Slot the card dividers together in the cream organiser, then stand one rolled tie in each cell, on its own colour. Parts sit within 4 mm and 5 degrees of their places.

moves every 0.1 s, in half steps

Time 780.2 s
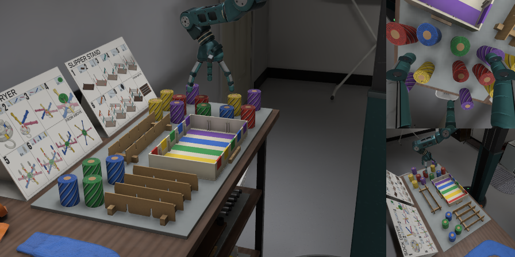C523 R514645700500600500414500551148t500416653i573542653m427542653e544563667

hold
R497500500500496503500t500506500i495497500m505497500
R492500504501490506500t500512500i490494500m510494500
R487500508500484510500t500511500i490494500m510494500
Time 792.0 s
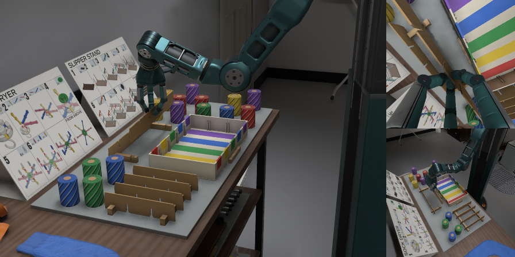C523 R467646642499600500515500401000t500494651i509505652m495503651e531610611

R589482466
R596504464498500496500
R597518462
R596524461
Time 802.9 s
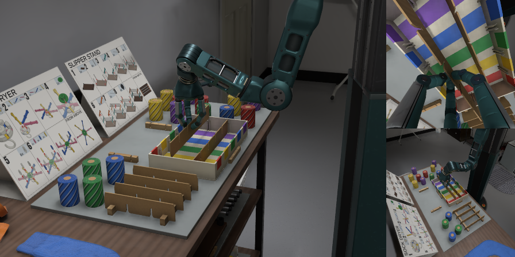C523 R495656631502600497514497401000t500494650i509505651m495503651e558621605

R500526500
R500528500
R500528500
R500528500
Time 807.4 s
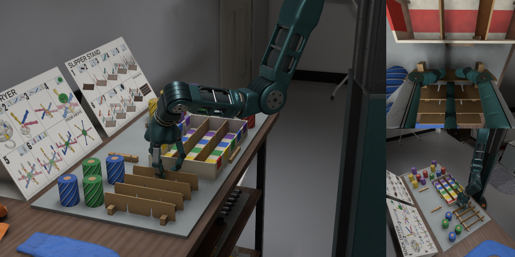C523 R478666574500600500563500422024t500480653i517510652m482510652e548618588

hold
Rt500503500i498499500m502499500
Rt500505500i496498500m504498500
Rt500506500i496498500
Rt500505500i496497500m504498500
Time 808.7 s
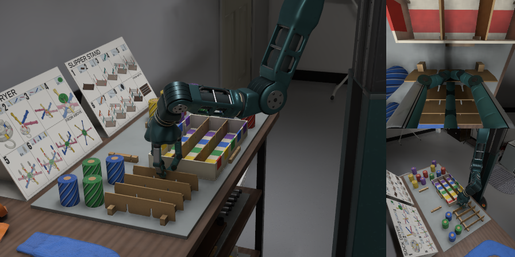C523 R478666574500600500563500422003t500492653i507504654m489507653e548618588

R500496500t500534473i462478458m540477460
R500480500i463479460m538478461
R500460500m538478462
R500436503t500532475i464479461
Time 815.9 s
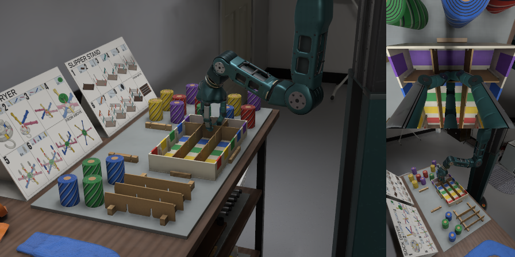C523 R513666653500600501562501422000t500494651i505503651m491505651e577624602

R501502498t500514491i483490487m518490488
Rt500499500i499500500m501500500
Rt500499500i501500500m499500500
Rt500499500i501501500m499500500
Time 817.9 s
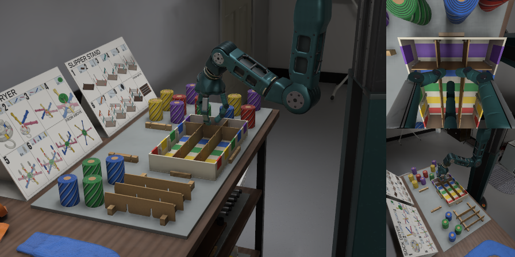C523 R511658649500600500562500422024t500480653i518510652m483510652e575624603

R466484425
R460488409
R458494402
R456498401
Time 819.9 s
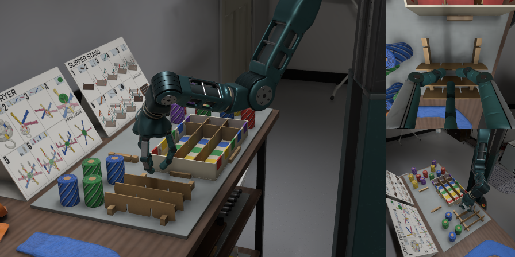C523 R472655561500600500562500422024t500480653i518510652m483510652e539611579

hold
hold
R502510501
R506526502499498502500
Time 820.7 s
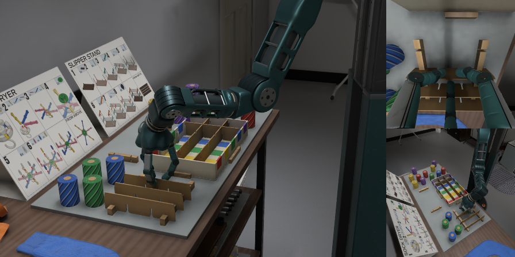C523 R473665561500600500563500422024t500480653i518510652m483510652e541613580

R500514500
hold
hold
Rt500504500i497498500m503498500
Rt500505500i496498500m504498500
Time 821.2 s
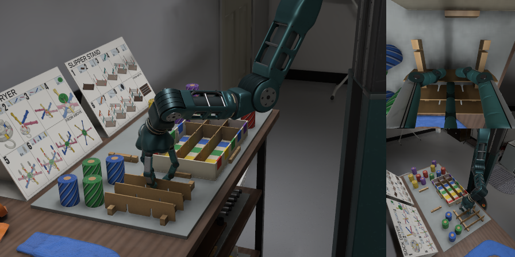C523 R473666561499600500563500422023t500481653i517510652m483510652e541613581

Rt500505500i496498500
Rt500505500i496497500m504498500
Rt500505500i496497500m504498500
Rt500505500i496497500m504498500
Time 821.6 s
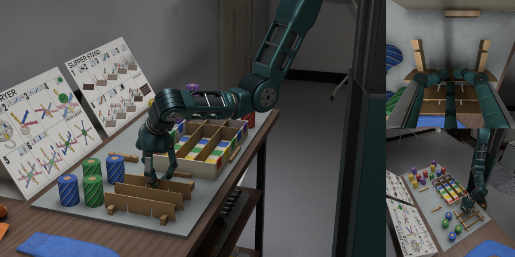C523 R473666561499600500563500422011t500488653i512507653m487507652e541613581

Rt500505500i495497500m504498500
Rt500505500i495497500m504498500
Rt500506500i495497500m500500499
Rt500504498i495497498m503498498
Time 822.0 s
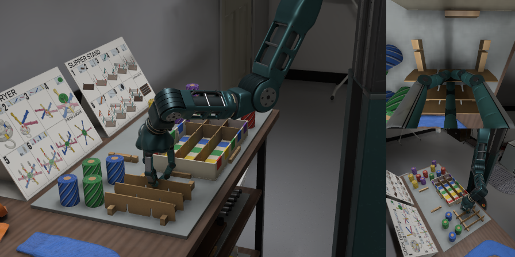C523 R473666561499600500563500422004t500492654i508505653m489506653e541613581

Rt500516490i481489486m520488487
Rt500527480i468482470m534480472
R500494500t500533473i463478459m540477460
R500474500t500532474i464479461m539478461
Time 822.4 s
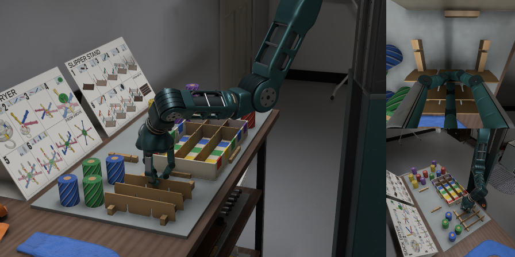C523 R473666561499600500563500422000t500494652i505503651m491505652e541613581

R500450500m538478462
R500426503t500531475
R505414514
R517424537
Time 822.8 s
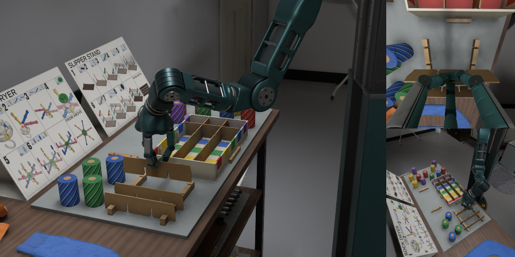C523 R473653562499600500563500422000t500495651i505503651m491505652e540612580

R528448563500500497500
R539476586
R542496598498500499500
R544508602
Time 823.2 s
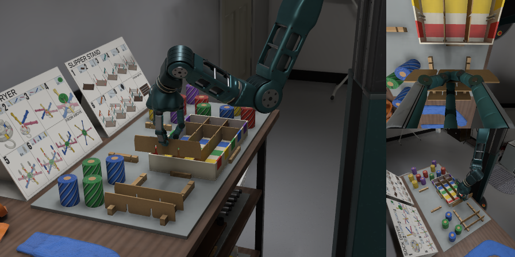C523 R481644580500600498563499422000t500495652i505503651m491505652e546617589

R546510600500500497500
R546512600
R544512599498502499500
R544510599
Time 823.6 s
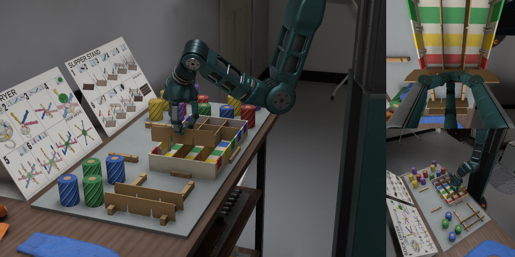C523 R491646601501600497563497422000t500495652i505503651m491505652e558621598

R546510600
R546510600501500498500
R542510598
R540508591498500499500
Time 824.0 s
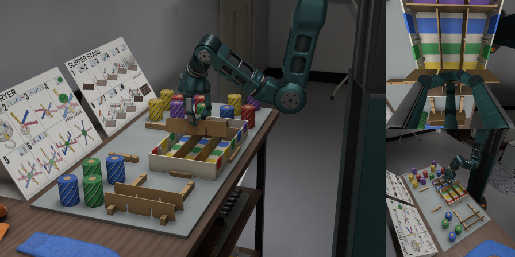C523 R501649623502600496563496422000t500495652i505503651m491505652e567623603

R535508580
R526506559
R517504537
R508500516
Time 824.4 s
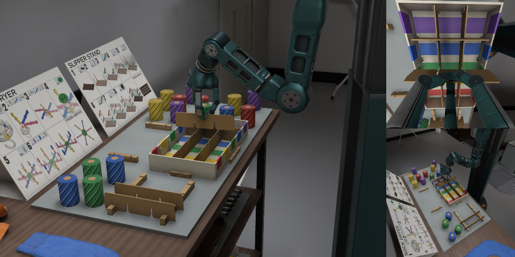C523 R507650637502600495563495422000t500495652i505503651m491505652e570623604

hold
R498500499
hold
hold
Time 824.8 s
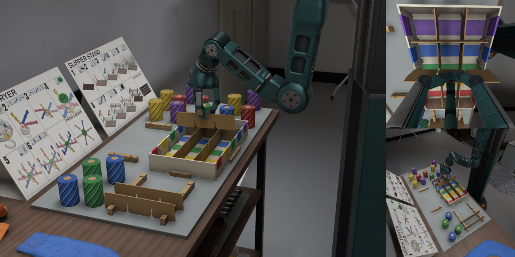C523 R507650637502600496563495422000t500495652i505503651m491505652e571623604

R500504500504500501500
R500508500506502502500
R500510500
R500512500
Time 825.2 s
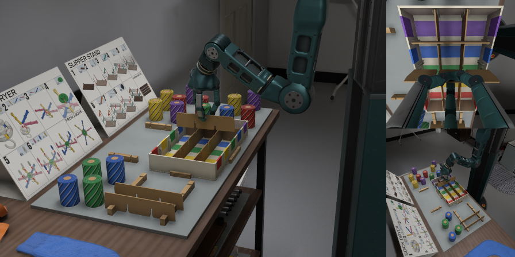C523 R507651637501600498562498422000t500495652i505503651m491505652e572624603

R500512500
R500510500
R497508500
R497508500502500501500
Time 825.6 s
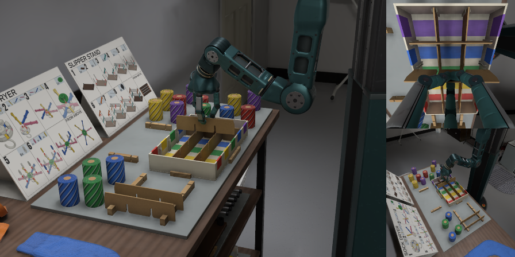C523 R507654637501600498562498421000t500495652i505503651m491505652e573624603

R500508500502500504500
R504508498502500507500
hold
hold
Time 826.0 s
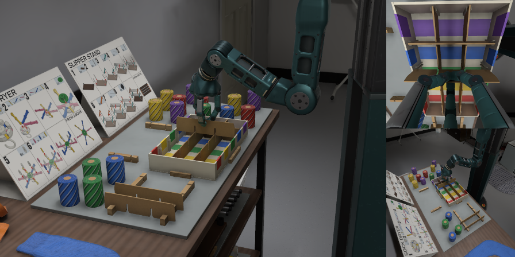C523 R507655637498600500562501421000t500495651i505503651m491505652e576624602

hold
R500504500
R500508500
R500510500
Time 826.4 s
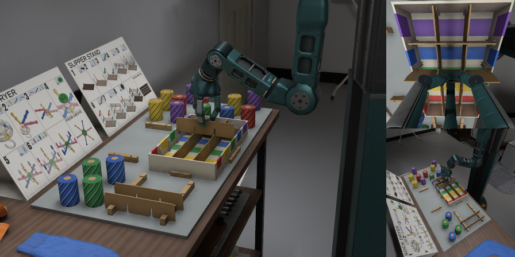C523 R507656637498600500562501421000t500495652i505503651m491505652e576624602

R500512500
R500512500
R500512500
R500514500
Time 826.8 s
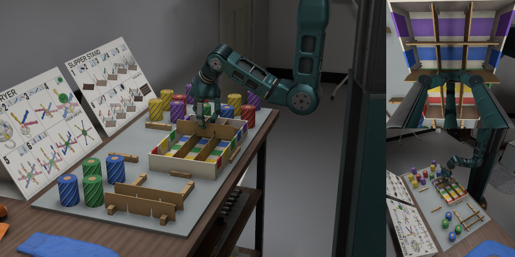C523 R507658637498600500562501421000t500495651i505503651m491505651e577624601

R502516501
R502516501
R500514500
R500514500
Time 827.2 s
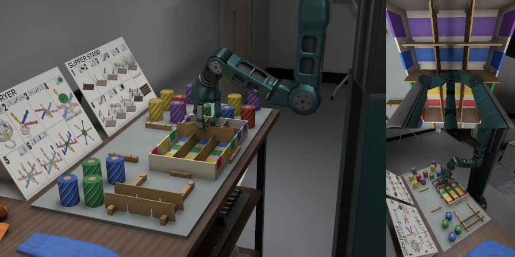C523 R507661637498600500562501421000t500495651i505503651m491505651e578624601

R500516500
R500516500
R500514500
R500514500
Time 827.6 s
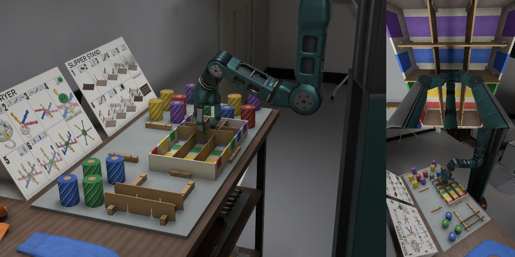C523 R507663637498600500562501421000t500495651i505503651m491505651e578624601

R500514500
R501514498
R500512500
R500514500
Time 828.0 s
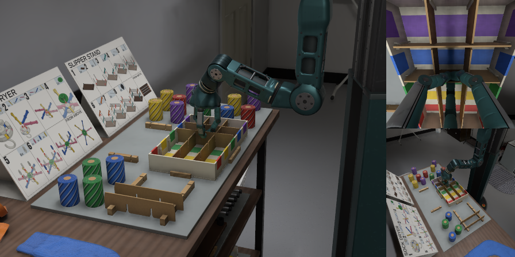C523 R507665637498600500562501421000t500495651i505503651m491505651e579624600

R500516500
R500514500
R500516500i464479462
R500522500
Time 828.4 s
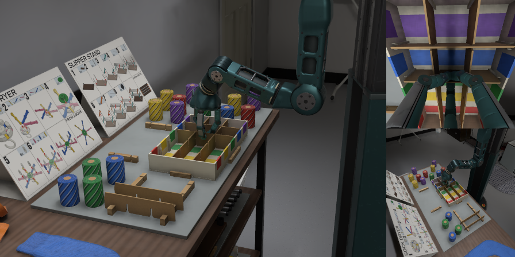C523 R507667637497600500562502421000t500495651i505503651m491505651e579624600

R500526500
R497502500
R499500502500500497500
hold
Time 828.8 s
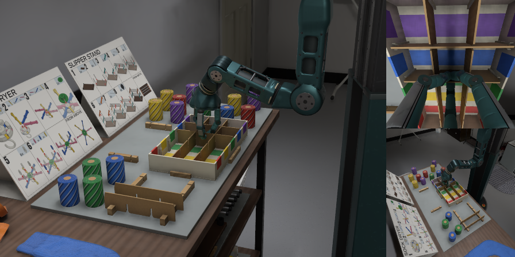C523 R507667637498600500562501421000t500495651i505503651m491505651e579624600

R500502500
hold
hold
R500504500t500523484i472484476m529483476
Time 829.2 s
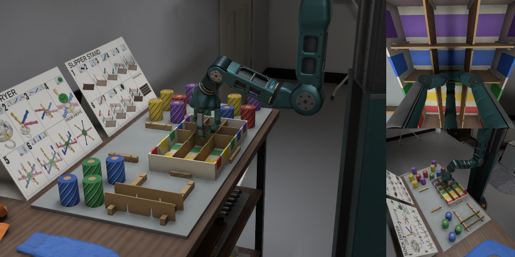C523 R507667637498600500562502422000t500495651i505503651m491505651e579624600

Rt500507496i491495495m510494495
Rt500499500i501500500m500500501
Rt500499500m499500500
Rt500499499i501501499m499500499
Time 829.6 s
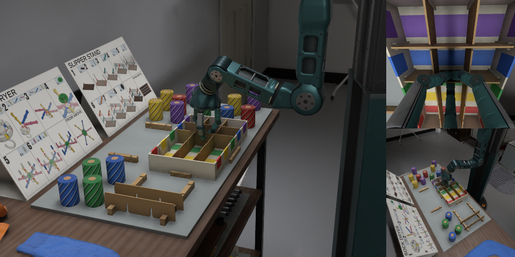C523 R507666637498600500562502422002t500492652i507504652m489506652e579624600

Rt500498499i502501499m499501499
R501502498t500495500i504502500m497502500
Rt500494501i505503501m496502500
Rt500494502i505503502m496502501
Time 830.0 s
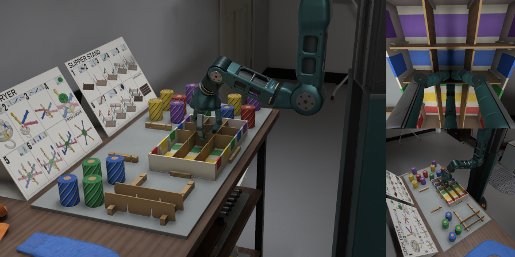C523 R507667637498600500562501421009t500488652i509505651m487508652e580624600

Rt500497501i505503502m499501501
R500494500t500494501i508505502m498501501
R500474500t500492500i510506502m498501500
R500458500t500494500i510506502
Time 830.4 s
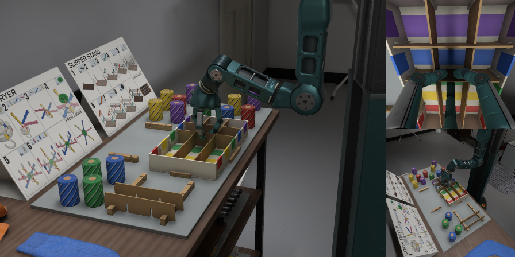C523 R507665637498600500562501422020t500481653i516509652m484509653e579624600

R500470500t500498500i504502501
Rt500501500i499499499
Ri497498499
hold
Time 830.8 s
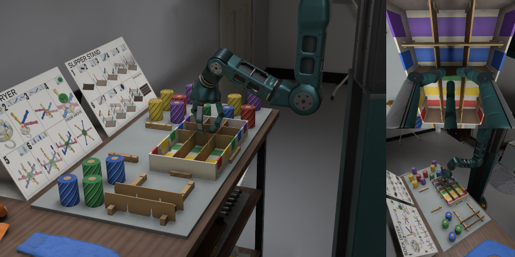C523 R507661637498600500562501422024t500480652i519511653m483510652e578624601

R498498499
R493488485
R486480468
R474480444
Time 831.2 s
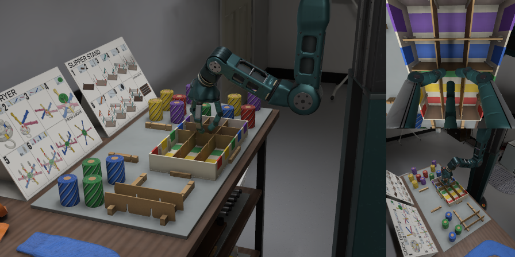C523 R506658634498600500562502422023t500480652i517510652m483510652e577624601

R464486421
R460492409500500497500
R458496405
R457498404
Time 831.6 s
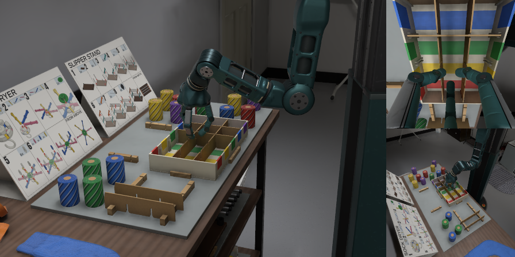C523 R497656615499600501562501421023t500480652i517510652m483510652e570623601

R458498402
R458498405498498499500
R458498405
R458498405
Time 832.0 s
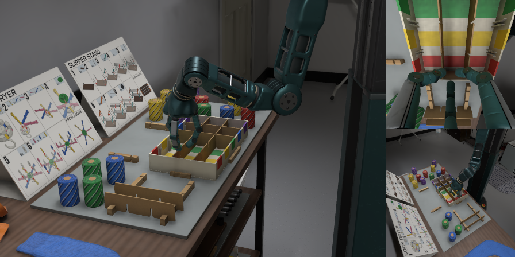C523 R488656594499600501563501422023t500480652i517510652m483510652e559622596

R458498405
R458500405
R458500405498500499500
R458498405
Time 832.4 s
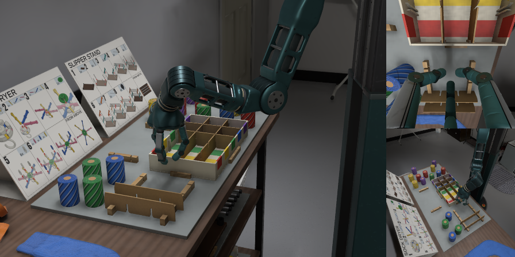C523 R479656573500600501563501422023t500480652i517510652m483510652e547617587

R460498406
R462498413
R466498425
R476498445
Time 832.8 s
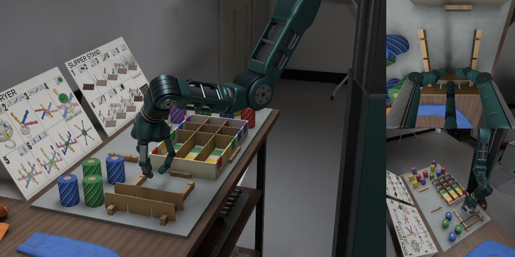C523 R470656554500600501562500422023t500480652i517510652m483510652e536609575

R484498464
R492498484
hold
hold
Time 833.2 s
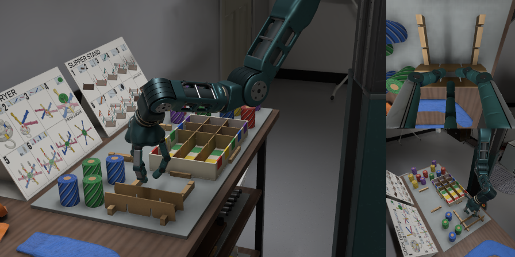C523 R468655549500600500563500422023t500480652i517510652m483510652e534606572

R500516500
R498532499
R498540499
R500540500
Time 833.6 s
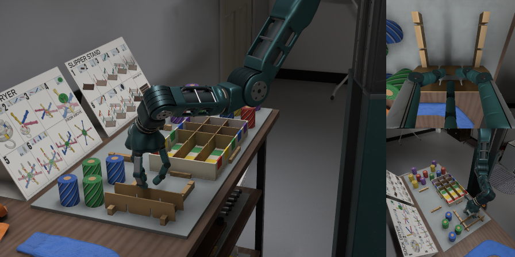C523 R468661549500600500563500422023t500480652i517510652m483510652e534606572

R502532501
R500520500
R500510500
hold
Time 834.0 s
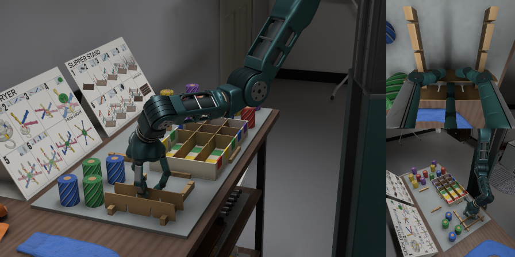C523 R468666549500600500563500422023t500480652i517510652m483510652e534606572

hold
Rt500503500i498499500m502499500
Rt500505500i496498500m504498500
Rt500505500i496498500
Rt500505500i496497500m504498500
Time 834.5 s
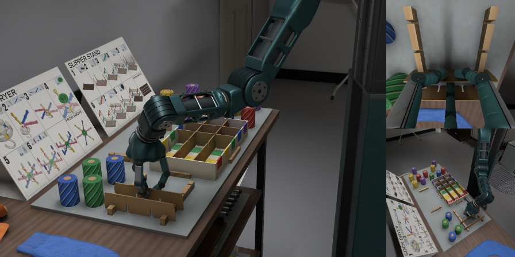C523 R468666549500600500563500422016t500485652i515508653m486508652e534606572

Rt500505500i496497500m504498500
Rt500505500i495497500m504498500
Rt500505500i495497500m504497500
Rt500505500i495497500m505497500
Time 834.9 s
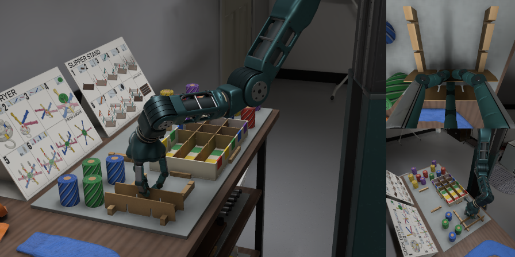C523 R468666549500600500563500422006t500490653i510506653m489506653e534606572

Rt500500499i495497500m500500499
Rt500506497i492495495m509495495
Rt500519488i477487482m525486482
Rt500530479i466480466m537479467
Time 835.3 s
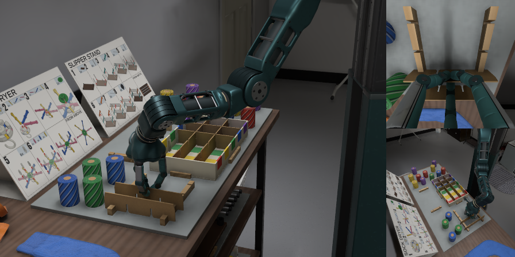C523 R468666549500600500563500422000t500493652i506504652m490506652e534606572

R500498500t500532475i463479460m539477460
R500480500i464479461
R500458500m538478461
R500432503t500530477
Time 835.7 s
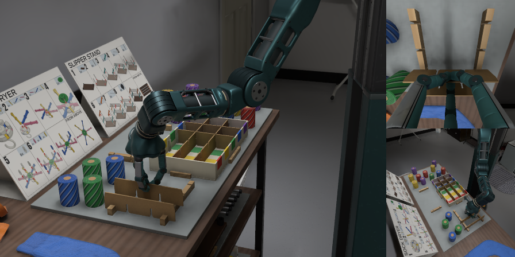C523 R468662549500600500563500422000t500494651i505503651m491505652e534606572

R504414508
R513420529
R524442552500500497500
R533470576
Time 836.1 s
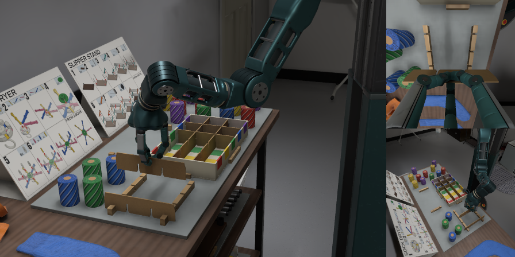C523 R471645555500600499563500422000t500494651i505503651m491505652e535608575

R540492591498500499500
R544504599498500499500
R544508599
R543510596500500497500
